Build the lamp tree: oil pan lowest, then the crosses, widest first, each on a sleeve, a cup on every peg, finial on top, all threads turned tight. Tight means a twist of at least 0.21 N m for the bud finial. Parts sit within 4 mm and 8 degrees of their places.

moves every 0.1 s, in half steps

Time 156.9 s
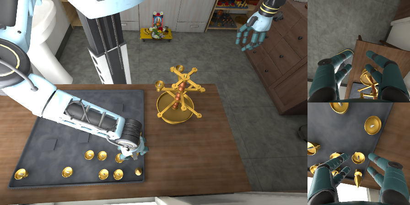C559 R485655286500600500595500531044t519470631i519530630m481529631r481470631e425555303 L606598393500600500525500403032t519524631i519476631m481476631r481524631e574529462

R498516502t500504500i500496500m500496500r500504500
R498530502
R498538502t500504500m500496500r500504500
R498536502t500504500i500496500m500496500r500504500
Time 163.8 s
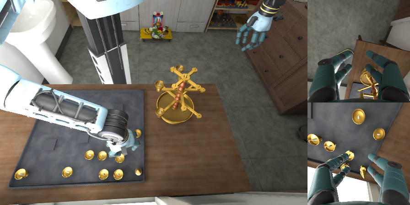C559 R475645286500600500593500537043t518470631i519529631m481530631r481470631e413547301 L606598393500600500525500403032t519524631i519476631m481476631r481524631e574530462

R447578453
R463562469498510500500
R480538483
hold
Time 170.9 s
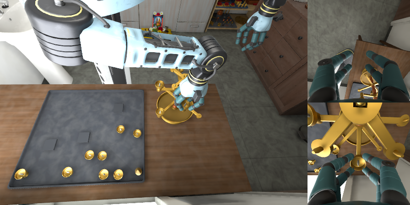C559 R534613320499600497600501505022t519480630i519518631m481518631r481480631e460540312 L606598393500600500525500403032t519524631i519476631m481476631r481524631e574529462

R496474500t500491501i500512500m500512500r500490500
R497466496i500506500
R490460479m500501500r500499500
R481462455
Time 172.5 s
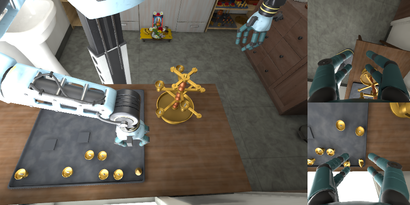C559 R483630290500600498600500505042t519471631i519529631m481530631r481470631e414542300 L606598393500600500525500403032t519524631i519476631m481476631r481524631e574529462

R360594471e421520517
R364592471
R376588475
R392578479
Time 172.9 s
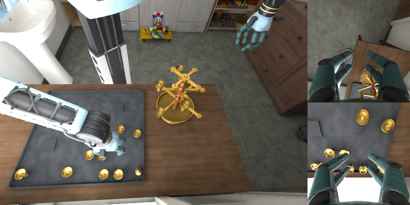C559 R464643286500600500600500505042t519471631i519529631m481530631r481470631e401545303 L606598393500600500525500403032t519524631i519476631m481476631r481524631e574529462

R417566486
R441552489
R465532494
R482516498
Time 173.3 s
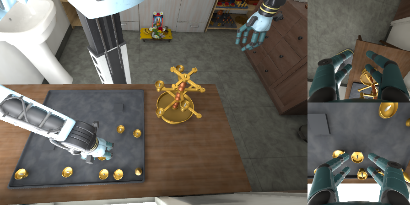C559 R451654283500600500600500505042t519471631i519529631m481530631r481470631e398548304 L606598393500600500525500403032t519524631i519476631m481476631r481524631e574529462

hold
hold
R498500502
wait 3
R502500502
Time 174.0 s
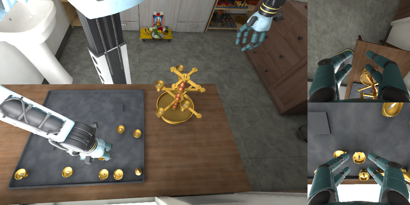C559 R450655283500600500600500505042t519471631i519529631m481530631r481470631e398548304 L606598393500600500525500403032t519524631i519476631m481476631r481524631e574529462

R502500504
hold
hold
R500498502
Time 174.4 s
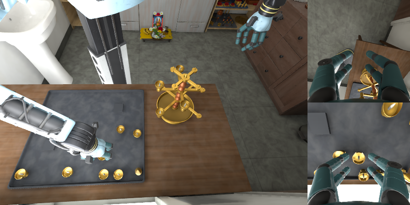C559 R450655283500600500600500505042t519471631i519529631m481530631r481470631e398548304 L606598393500600500525500403032t519524631i519476631m481476631r481524631e574529462

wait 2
R500514502t500505500i500495500m500495500r500505500
R500530502
R498538502t500505500i500495500m500495500r500505500
R498536500t500505500i500495500m500495500r500505500
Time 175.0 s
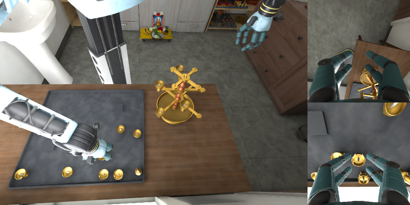C559 R450659283500600500600500505033t519476631i519525631m481525631r481475631e400550304 L606598393500600500525500403032t519524631i519476631m481476631r481524631e574529462

R498530502t500505500i500495500m500495500r500505500
R500522500t500505500i500495500m500495500r500505500
Rt500505500i500495500m500495500r500505500
R500506502t500505500i500495500m500495500r500505500
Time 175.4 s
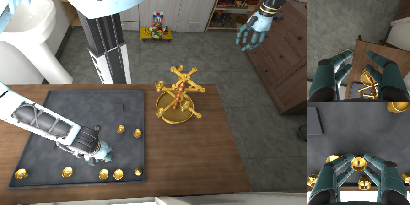C559 R450663283500600500600500505023t519481631i519520631m481520631r481480631e402552304 L606598393500600500525500403032t519524631i519476631m481476631r481524631e574529462

Rt500505500i500495500m500495500r500505500
Rt500505500i500495500m500495500r500505500
Rt499500500i500495500m500499500r500505500
Rt500502499i500499499m500498499r500502499
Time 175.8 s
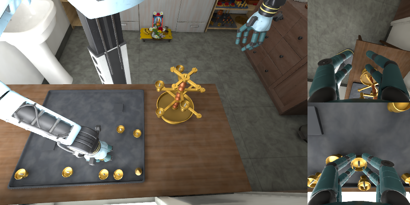C559 R450664283500600500600500505013t519486632i519515631m481516632r481484632e402553304 L606598393500600500525500403032t519524631i519476631m481476631r481524631e574529462

Rt500505498i500494497m500492497r500507497
Rt500509497i500489496m500487495r500511495
R498498502t500509496i500487494m500485494r500514494
R498492502i500487495r500513495
